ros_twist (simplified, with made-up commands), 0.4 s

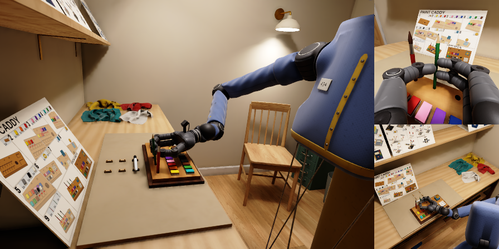R 741 -97 898, 86 50 -13, 50 -87 1, 0, tips 0 -13 159, 15 10 160, -15 10 160. Base. Camera 740 645 1237, -15 -94 -30, -99 13 8

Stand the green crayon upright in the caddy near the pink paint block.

twist: {linear: {x: -0.005, y: -0.004, z: -0.008}, angular: {x: 0.03, y: -0.07, z: 0.00}}
gripper: {position: 0.000}
thumb: {thumb_x: 0.000, thumb_y: 0.000, thumb_z: 0.000}
index: {index_x: 0.000, index_y: 0.000, index_z: 0.000}
middle: {middle_x: 0.000, middle_y: 0.000, middle_z: 0.000}
cmd_vel: {linear: {x: 0.000, y: 0.000}, angular: {z: 0.000}}
